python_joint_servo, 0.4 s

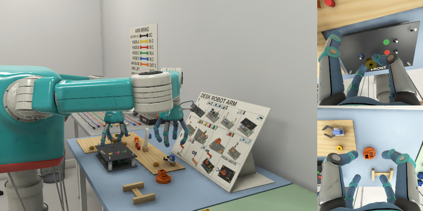R joints 82 62 -68 103 -85 90 14, 468 -243 141, 0 1 -100, -72 -70 -1, 66, tips 0 -40 123, 39 0 123, 0 39 123, -39 0 123. L joints 80 26 -68 110 -98 96 40, 352 26 85, 0 1 -100, 54 -84 -1, 16, tips 0 14 122, 75 0 122, 0 -15 122, -75 0 122. Torso joints 378. Base. Camera 5 -1112 450, 42 89 -19, 90 -43 -1
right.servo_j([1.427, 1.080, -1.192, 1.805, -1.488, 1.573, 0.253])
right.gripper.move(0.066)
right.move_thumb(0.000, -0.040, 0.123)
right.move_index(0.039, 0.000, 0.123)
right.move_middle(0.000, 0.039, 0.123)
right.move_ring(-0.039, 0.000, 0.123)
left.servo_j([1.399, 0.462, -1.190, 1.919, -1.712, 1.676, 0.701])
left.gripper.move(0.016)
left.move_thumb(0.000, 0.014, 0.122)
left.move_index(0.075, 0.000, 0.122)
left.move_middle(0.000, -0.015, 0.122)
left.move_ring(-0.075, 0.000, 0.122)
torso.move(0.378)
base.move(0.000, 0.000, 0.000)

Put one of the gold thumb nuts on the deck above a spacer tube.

right.servo_j([1.427, 1.079, -1.192, 1.804, -1.488, 1.573, 0.253])
right.gripper.move(0.067)
right.move_thumb(0.000, -0.039, 0.123)
right.move_index(0.040, 0.000, 0.123)
right.move_middle(0.000, 0.040, 0.123)
right.move_ring(-0.040, 0.000, 0.123)
left.servo_j([1.473, 0.216, -1.204, 1.806, -1.716, 1.690, 0.987])
left.gripper.move(0.001)
left.move_thumb(0.000, 0.003, 0.116)
left.move_middle(0.000, 0.001, 0.114)
left.move_ring(-0.075, 0.000, 0.121)
